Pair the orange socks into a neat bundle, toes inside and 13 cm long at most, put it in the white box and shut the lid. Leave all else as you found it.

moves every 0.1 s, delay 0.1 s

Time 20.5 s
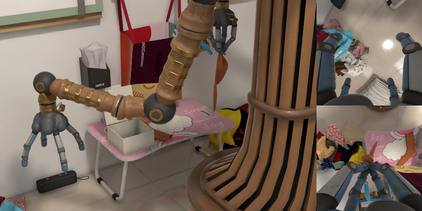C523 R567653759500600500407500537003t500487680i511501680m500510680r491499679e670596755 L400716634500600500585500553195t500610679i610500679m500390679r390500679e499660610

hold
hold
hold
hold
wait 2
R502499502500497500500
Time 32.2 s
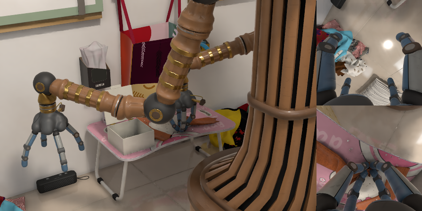C523 R521733724500600500401500484008t500487681i514501680m500515680r483500680e619629738 L399716634500600500585500553195t500610679i610500679m500390679r390500679e500660610

Ri497499498m500491498r508500499
Rt500508496i491499495m500492495r507500496
Rt500512495i487500493m500488493r511500494
Rt500515493i482500490m500484490r515500491
hold
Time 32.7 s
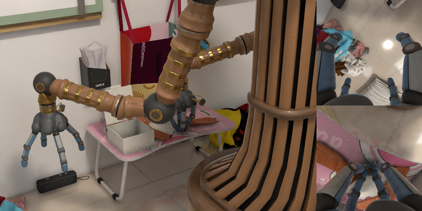C523 R521733724500600500401500484006t500488681i514501681m500514681r485500681e619629738 L400716634500600500585500553195t500610679i610500679m500390679r390500679e500660610

Rr515499491
hold
hold
hold
R501499500
hold
hold
hold
hold
R500499500
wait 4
R501499500
hold
R501497500
R501491501
R502484502e501492508
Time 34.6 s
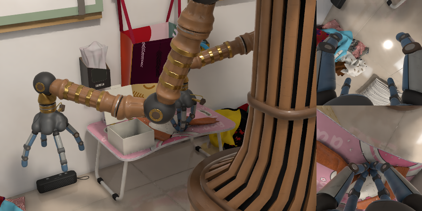C523 R521732724500600500401500484005t500489681i513502681m500514681r485501680e620629738 L399716634500600500585500553195t500610679i610500679m500390679r390500679e500660610

R503476503
R504473504
R502482502
R501494501
hold
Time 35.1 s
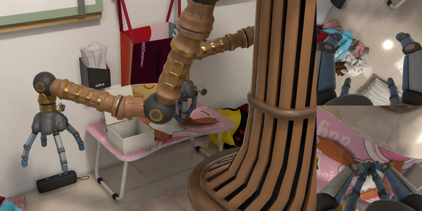C523 R522721726499600500401499484005t500489681i513502681m500514681r486501680e622625742 L400716634500600500585500553195t500610679i610500679m500390679r390500679e499660610

hold
hold
hold
R500491500
R500482501
R500473503
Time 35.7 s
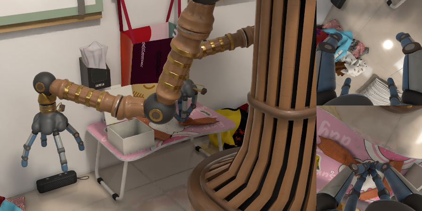C523 R522720726500600500401500484005t500489681i513502681m500514681r486501680e622624742 L399716634500600500585500553195t500610679i610500679m500390679r390500679e499660610

R501466503
R501457504e501481513
R503451506
R505448507500500499500
R507448508
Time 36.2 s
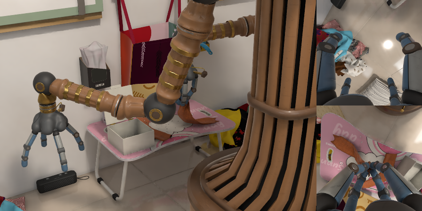C523 R523697729499600500401499485005t500489680i513502681m500514681r486501680e625614750 L399716634500600500585500553195t500610679i610500679m500390679r390500679e500660610

R508448509e506476515
R511449509
R513452510
R515457510
R519462512e516481509
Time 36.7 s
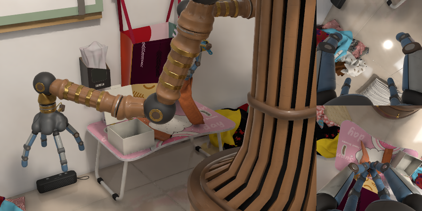C523 R528670734500600500401500484005t500489680i513502681m500514681r486501680e631603757 L400716634500600500585500553195t500610679i610500679m500390679r390500679e499660610

R523466514499499499500e522481509
R525474515
R526483515
R530489518500500500500
R535493522
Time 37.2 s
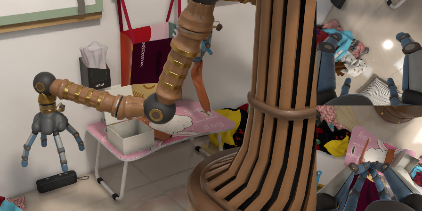C523 R539656741500600500401500483005t500489680i513502681m500514681r486501680e641597759 L400716634500600500585500553195t500610679i610500679m500390679r390500679e499660610

R540495524e540493497
R542495525e541491495
R538496523
R531498519
R523499514
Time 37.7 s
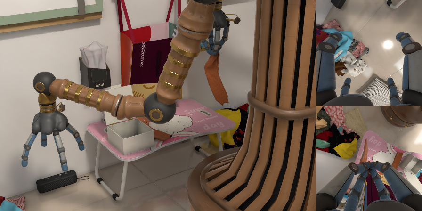C523 R561653755499600500401499483005t500489680i513502681m500514681r486501680e667594756 L400716634500600500585500553195t500610679i610500679m500390679r390500679e500660610

R516499509
R508499504
hold
hold
hold
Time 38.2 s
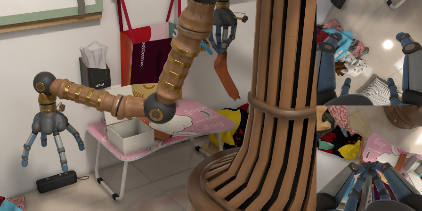C523 R567653759500600500401500483005t500489680i513502681m500514681r486501680e671593755 L400716634500600500585500553195t500610679i610500679m500390679r390500679e500660610

hold
hold
hold
hold
hold
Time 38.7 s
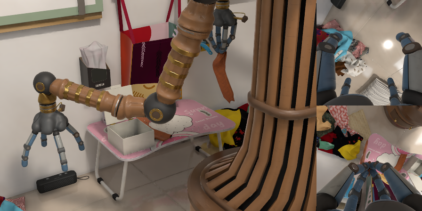C523 R567653759500600500401500484005t500489680i513502681m500514681r486501680e670593755 L400716634500600500585500552195t500610679i610500679m500390679r390500679e500660610

hold
hold
hold
hold
hold
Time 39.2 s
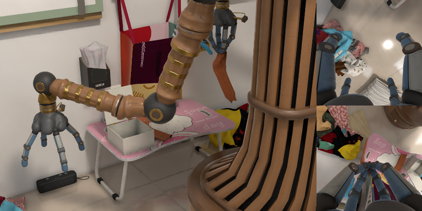C523 R567653759500600500401500484005t500489680i513502681m500514681r486501680e670593755 L400716634500600500585500553195t500610679i610500679m500390679r390500679e500660610

hold
hold
hold
hold
hold
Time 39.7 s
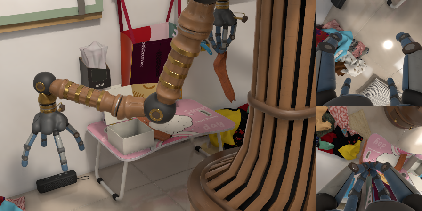C523 R567653759500600500401500484005t500489680i513502681m500514681r486501680e670593755 L400716634500600500585500553195t500610679i610500679m500390679r390500679e500660610

hold
hold
hold
hold
hold
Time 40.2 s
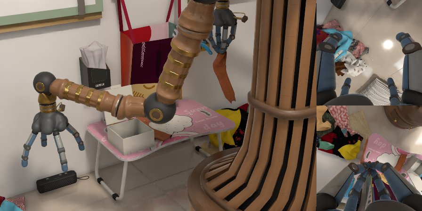C523 R567653759500600500401500484005t500489680i513502681m500514681r486501680e670593755 L400716634500600500585500553195t500610679i610500679m500390679r390500679e500660610

hold
hold
hold
hold
hold
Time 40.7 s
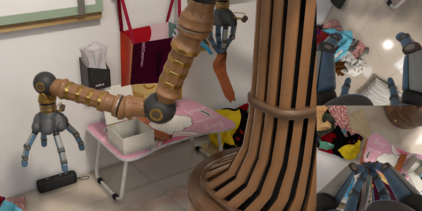C523 R567653759500600500401500484005t500489680i513502681m500514681r486501680e670593755 L400716634500600500585500553195t500610679i610500679m500390679r390500679e500660610

hold
hold
hold
hold
hold
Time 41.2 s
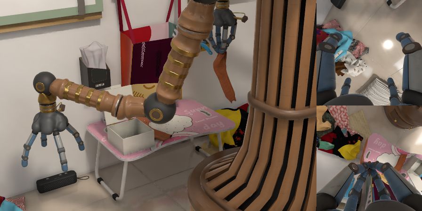C523 R567653759500600500401500484005t500489680i513502681m500514681r486501680e670593755 L400716634500600500585500553195t500610679i610500679m500390679r390500679e500660610

hold
hold
hold
hold
hold
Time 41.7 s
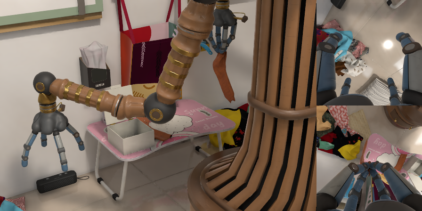C523 R567653759500600500401500484005t500489680i513502681m500514681r486501680e670593755 L400716634500600500585500553195t500610679i610500679m500390679r390500679e500660610

hold
hold
hold
hold
hold
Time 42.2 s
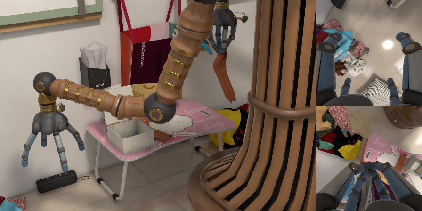C523 R567653759500600500401500484005t500489680i513502681m500514681r486501680e670593755 L400716634500600500585500553195t500610679i610500679m500390679r390500679e500660610

hold
hold
hold
hold
hold
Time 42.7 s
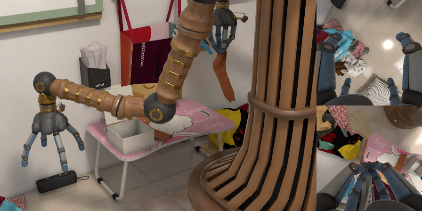C523 R567653759500600500401500484005t500489680i513502681m500514681r486501680e670593755 L400716634500600500585500553195t500610679i610500679m500390679r390500679e500660610

hold
hold
hold
hold
hold
hold
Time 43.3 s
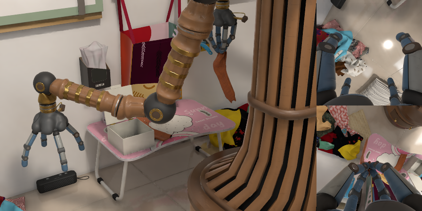C523 R567653759500600500401500484005t500489680i513502681m500514681r486501680e670593755 L400716634500600500585500553195t500610679i610500679m500390679r390500679e500660610

hold
hold
hold
hold
hold
hold
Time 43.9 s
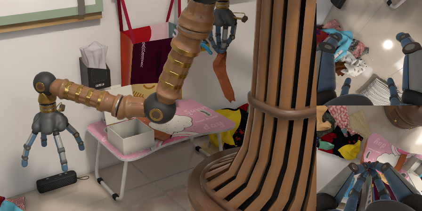C523 R567653759500600500401500484005t500489680i513502681m500514681r486501680e670593755 L400716634500600500585500553195t500610679i610500679m500390679r390500679e500660610

hold
hold
hold
hold
hold
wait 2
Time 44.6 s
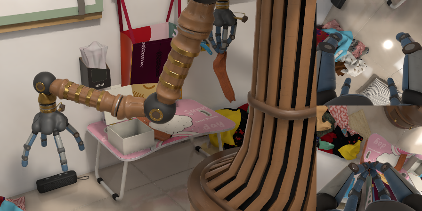C523 R567653759500600500401500484005t500489680i513502681m500514681r486501680e670593755 L400716634500600500585500553195t500610679i610500679m500390679r390500679e500660610

hold
hold
hold
hold
hold
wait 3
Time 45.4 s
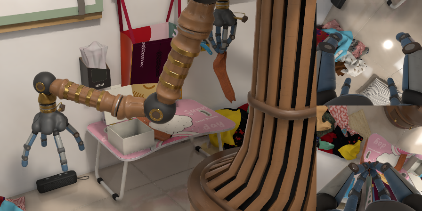C523 R567653759500600500401500484005t500489680i513502681m500514681r486501680e670593755 L400716634500600500585500553195t500610679i610500679m500390679r390500679e500660610

hold
R501500501500502500500
R503500504500505500500
R504500506500508500500
R505501508500511500500
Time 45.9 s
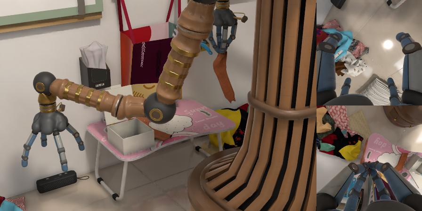C523 R568653760500600500401500489005t500489680i513502681m500514681r486501680e671594755 L400716634500600500585500553195t500610679i610500679m500390679r390500679e500660610

R506504510500514500500
R508507511501516500500e505506496
R508510511501516500500e505506496
R507512511500515500500
R506514510500513500500
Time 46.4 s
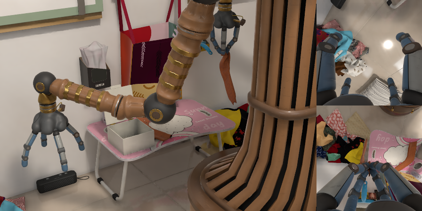C523 R571657766500600500401500516005t500489680i513502681m500514681r486501680e673597753 L400716634500600500585500553195t500610679i610500679m500390679r390500679e500660610

R505517507501510500500
R504524505501507500500
R502531503500505500500
R501535501e499515493
R501536499e499514493
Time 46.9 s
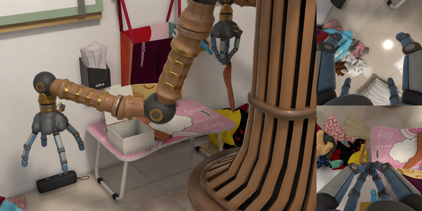C523 R573673770500600499405501531005t500489680i513502681m500513681r486501680e674606749 L400716634500600500585500553195t500610679i610500679m500390679r390500679e499660610

R501531500e499513493
R499524499e498511494
R497516497e496508497
R493509495e494505500
R487504492
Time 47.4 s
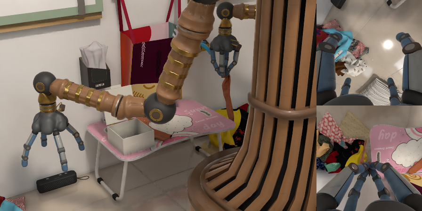C523 R572685769500600499405500531005t500489680i513502681m500513681r486501680e673610746 L400716634500600500585500553195t500610679i610500679m500390679r390500679e499660610

R481502488501501500500
R478502486501503500500
R478503486500504500500
R482503489500507500500
R485503490501510500500
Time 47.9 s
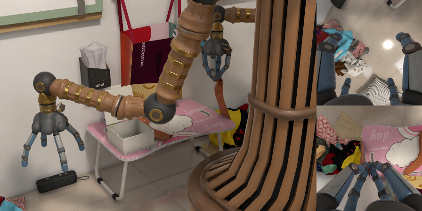C523 R561687762501600500407501538005t500489680i513502681m500513681r486501680e663615747 L400716634500600500585500553195t500610679i610500679m500390679r390500679e499660610

R485504490502513500500
R485505490502515499500e482509498
R482508488501515499500e478510498
R479511489502515499500e475512497
R476517489503516499500
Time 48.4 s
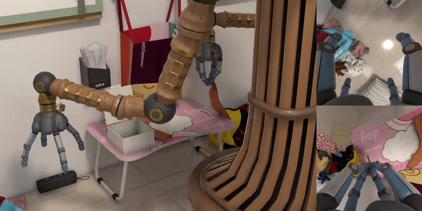C523 R551692756503600502421501561005t500489680i513502681m500513681r486501680e653621745 L400716634500600500585500553195t500610679i610500679m500390679r390500679e500660610

R474521490504516498500
R473525490504515498500
R474526490505512498500
R477524489504505497500
R480520488503498497500e472502498
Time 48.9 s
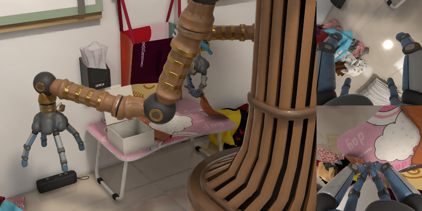C523 R537705751510599507437500578005t500489680i513502681m500513681r486501680e634628741 L400716634500600500585500553195t500610679i610500679m500390679r390500679e500660610

R485516489503493498500e478498501
R489513490502489498500
R491512490500486498500
R491511490499484497500
R492510491499483497500
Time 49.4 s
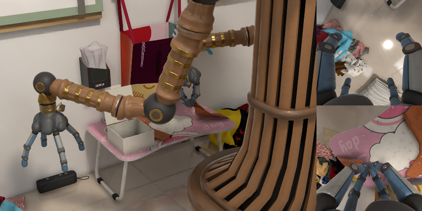C523 R531713745513598512422503563005t500489680i513502681m500513681r486501680e624627741 L400716634500600500585500553195t500610679i610500679m500390679r390500679e500660610

R493510491499483497500
R494511491499483497500
R495511491499482496500e484494502
R496511490499482496500e485493502
R497511491498483497500
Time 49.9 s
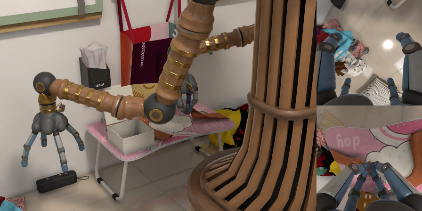C523 R528719740516598515407510536005t500489680i513502681m500513681r486501680e618625741 L399716634500600500585500553195t500610679i610500679m500390679r390500679e500660610

R498511491498483496500
R498510491498482496500
R498509491498482496500
R499509491498483497500
R500508491497484497500
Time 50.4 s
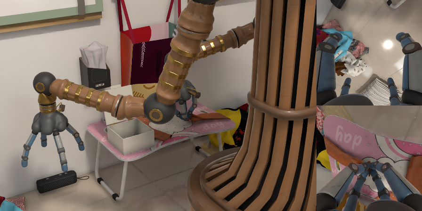C523 R526725735518597517402518500004t500489680i513502681m500513681r486501680e610623741 L399716634500600500585500553195t500610679i610500679m500390679r390500679e500660610

R501507492497485497500e491495501
R502505493498487497500
R503504494498489498500
R502502496498492499500
R502501498499494499500r514499492
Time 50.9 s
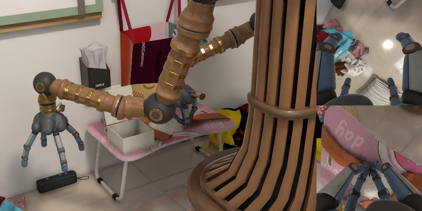C523 R527729732519597517405523477004t500489680i513502681m500513681r486501680e608621741 L400716634500600500585500553195t500610679i610500679m500390679r390500679e500660610

R500498498t500505495i491498493m500491493r507499494
R499496497t500490499i505498497m500506497r494499497
R496494494t500483500i515498498m500515498r486499499
R494493491499500501500t500481500i517499500m500517500r485500501
R493495490t500489500
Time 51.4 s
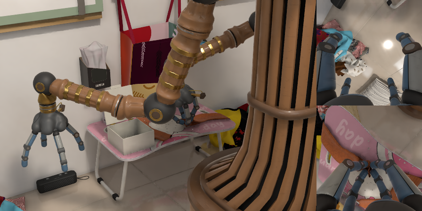C523 R526727730519597518406523474025t500477680i521500678m500521678r478500678e607620741 L400716634500600500585500553195t500610679i610500679m500390679r390500679e500660610

R493497490499500501500t500496499i506500501m500506501r495500501
R493498489499500502500
R494498490499500502500t500501500
R497499494499500501500
hold
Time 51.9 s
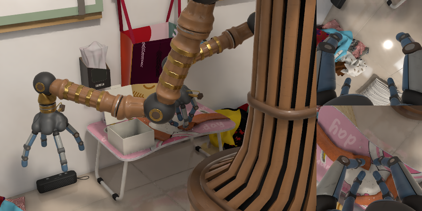C523 R522726724516597516406520474040t500470679i530500679m500530679r470500679e605621740 L399716634500600500585500553195t500610679i610500679m500390679r390500679e500660610

hold
hold
hold
R501487500499500501500t500499500
R501475500497500503500i501500500m500501500r499500500e510491511
R500471501496500505500t500499500e515490513
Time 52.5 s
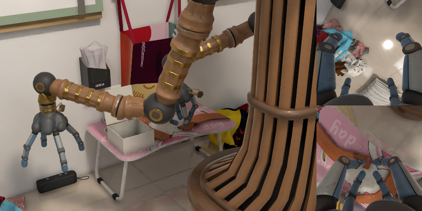C523 R522721724514598513405517473041t500470679i530500679m500530679r470500679e608620742 L400716634500600500585500553195t500610679i610500679m500390679r390500679e500660610

R498475498495501506500e515494509
R489483491495505506500
R478491482495509506500
R467496473495513506500
R463497471496515506500e476512483
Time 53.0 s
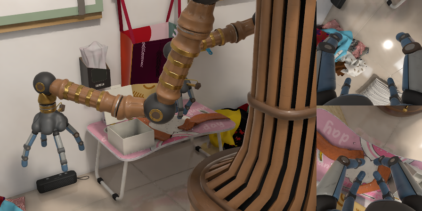C523 R513713716504600503401505485042t500469679i531500679m500531679r469500679e608621741 L399716634500600500585500553195t500610679i610500679m500390679r390500679e500660610

R469498474497512504500e477508486
R478499482499509503500e483506489
R488499490500505502500
hold
hold
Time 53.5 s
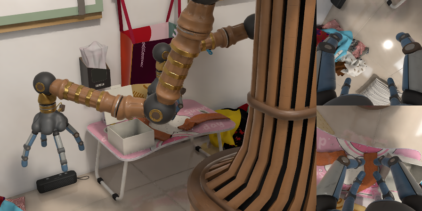C523 R502712708501600500400501499042t500469679i531500679m500531679r469500679e601624736 L399716634500600500585500552195t500610679i610500679m500390679r390500679e500660610

hold
R500512501
R500524501
R501528500
R501527500
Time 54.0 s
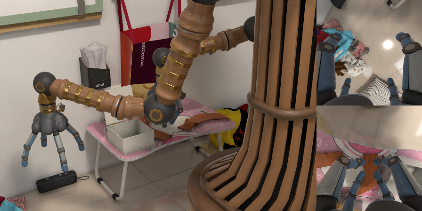C523 R502721708501600500400501499042t500469679i531500679m500531679r469500679e600627733 L399716634500600500585500553195t500610679i610500679m500390679r390500679e500660610

R500524500500499501500e497506493
R501520500e497504494
R501517500e497505494
R500516500
R500509500
